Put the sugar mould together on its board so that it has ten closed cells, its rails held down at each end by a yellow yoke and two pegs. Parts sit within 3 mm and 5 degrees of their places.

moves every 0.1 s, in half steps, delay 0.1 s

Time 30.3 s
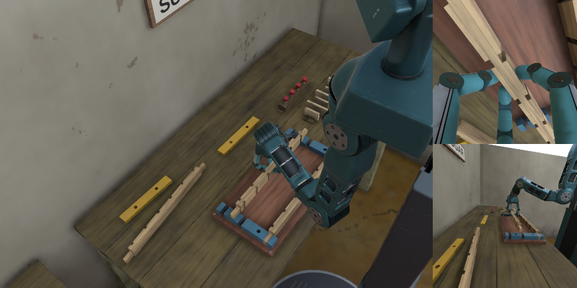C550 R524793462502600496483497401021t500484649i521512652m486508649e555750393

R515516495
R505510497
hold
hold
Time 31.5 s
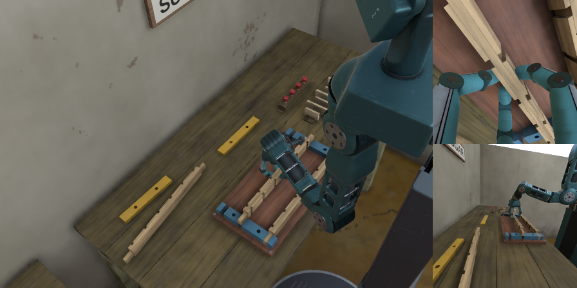C550 R528800461504600495482496402021t500484649i521512652m486508649e557750390

R498502498
R498502498
R498504498
R500504500
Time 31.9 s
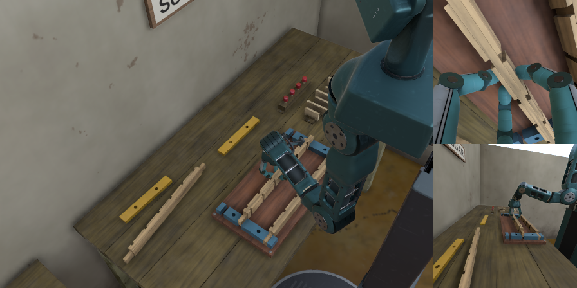C550 R528801461504600496482496402021t500484649i521512652m486508649e557750390

R502506500
hold
hold
hold
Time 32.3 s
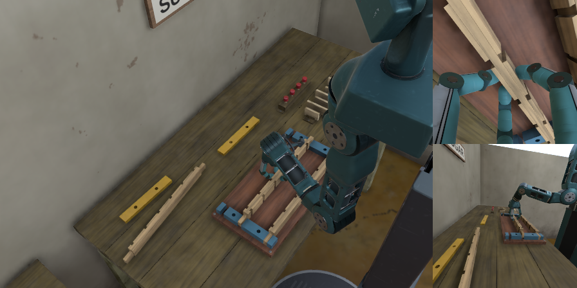C550 R528802461504600495482496402021t500484649i521512652m487508649e557750390

R500508500
R500516500
R500516500
R500512500
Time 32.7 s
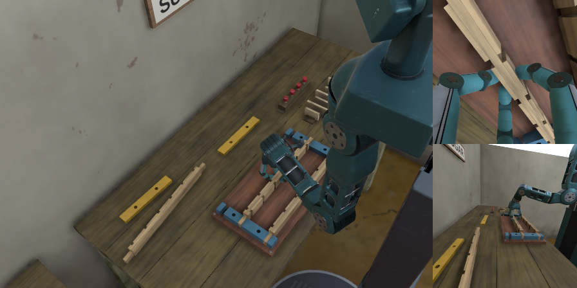C550 R528804461504600495482496402021t500484649i521512652m487508649e557750390

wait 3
Rt500505498i482490491m508495496
Rt500497501i491495496m500500499
Rt500487503i502501500m490506503
Rt500484503i506504500m486508504
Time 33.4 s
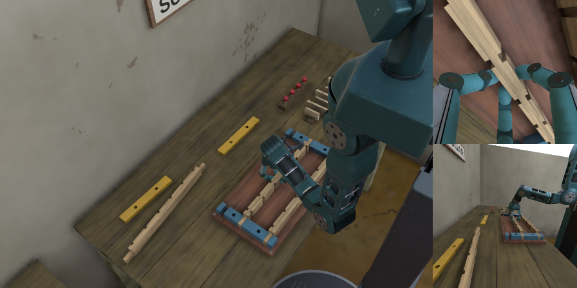C550 R528805461504600496482496402022t500484649i521512652m486508649e557750390

Rt500485503i507504500m485508504
Rt500494501m492505502
Ri502501500m497502500
Rm500500499
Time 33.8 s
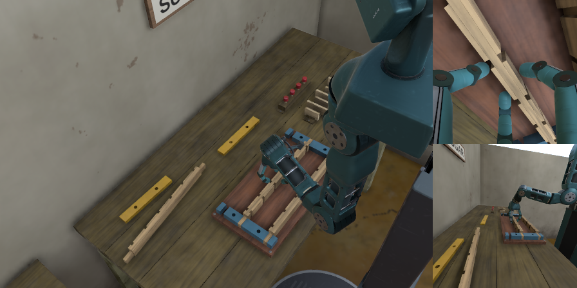C550 R528805461504600496482496402049t500467653i528516652m472516653e557750390

Rt500501500
R502498500m501500500
R502492500
R500480498
R489466496498496500500
R469452492500490500500
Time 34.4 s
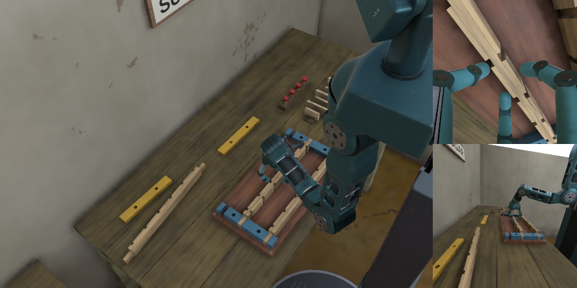C550 R528803461504600496482496402048t500468653i528516652m472516652e557750390

R443456487500480502500
R418472482500472502500
R403488477502466502500
R399498476502464502500
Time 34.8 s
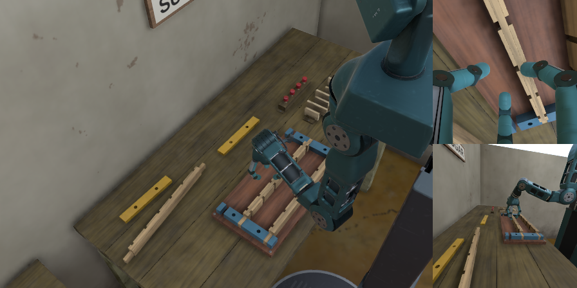C550 R517795458504600496496496400048t500468653i528516652m472516652e555750393

R399500476500464502500
R399500476500466502500
R401500475502466502500
R401500475502464502500
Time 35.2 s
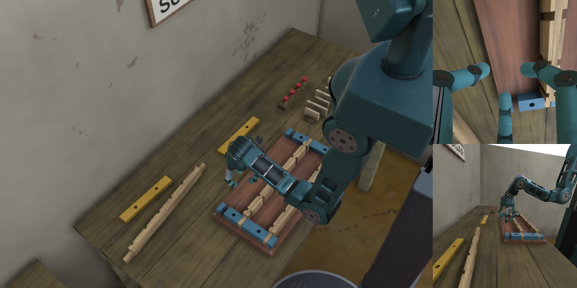C550 R495795453504600498522497402048t500468653i528516652m472516652e548749397

R401500477499464504500
R399500476499464504500
R399500476499466504500
R399500476500466502500
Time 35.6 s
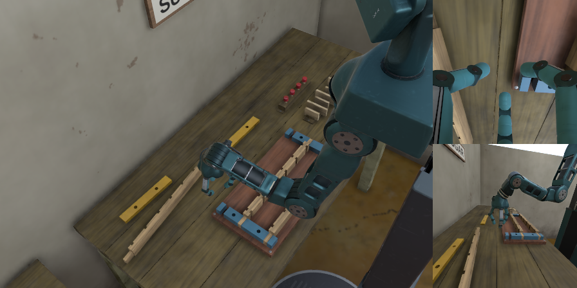C550 R474795447503600500547498412048t500468653i528516652m472516652e538747401

R401500475500464502500
R401500475499464504500
R403504477499466504500
R405508477499468504500
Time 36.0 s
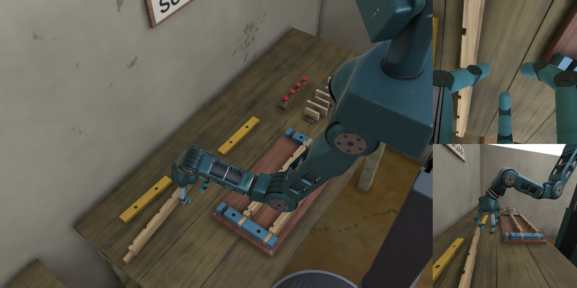C550 R452795442502600500568498427048t500468653i528516652m472516652e524742404

R420518480499472504500
R443528487499480504500
R471532494500488502500
R490526498
